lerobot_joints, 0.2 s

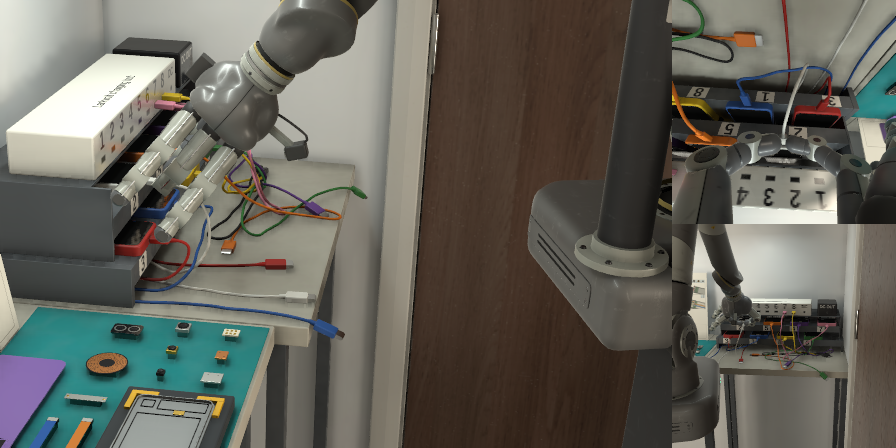R joints -68 19 5 121 -31 1 -63, 254 594 961, 19 61 -77, -96 27 -2, 4, tips 0 -15 158, 30 125 156, 0 12 161, -30 125 156. Torso joints 709. Base. Camera -944 607 1415, 90 -17 -39, -17 -99 4
{"j1.pos": -67.5, "j2.pos": 19.0, "j3.pos": 4.5, "j4.pos": 120.7, "j5.pos": -30.9, "j6.pos": 0.8, "j7.pos": -63.0, "grip.pos": 3, "thumb_x.pos": 0.0, "thumb_y.pos": -15.5, "thumb_z.pos": 158.5, "index_x.pos": 30.3, "index_y.pos": 124.9, "index_z.pos": 156.2, "middle_x.pos": 0.0, "middle_y.pos": 12.0, "middle_z.pos": 160.5, "ring_x.pos": -30.3, "ring_y.pos": 125.0, "ring_z.pos": 156.0, "t1.pos": 708.9, "forward.pos": 0.0, "left.pos": 0.0, "turn_left.pos": 0.0}

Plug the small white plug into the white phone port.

{"j1.pos": -76.1, "j2.pos": 19.0, "j3.pos": -5.1, "j4.pos": 122.6, "j5.pos": -28.3, "j6.pos": -5.3, "j7.pos": -61.0, "grip.pos": 0, "thumb_x.pos": 0.0, "thumb_y.pos": -7.5, "thumb_z.pos": 153.7, "index_x.pos": 30.3, "index_y.pos": 124.9, "index_z.pos": 156.1, "middle_x.pos": 0.0, "middle_y.pos": 0.9, "middle_z.pos": 154.2, "ring_x.pos": -30.3, "ring_y.pos": 125.3, "ring_z.pos": 155.7, "t1.pos": 708.9, "forward.pos": 0.0, "left.pos": 0.0, "turn_left.pos": 0.0}
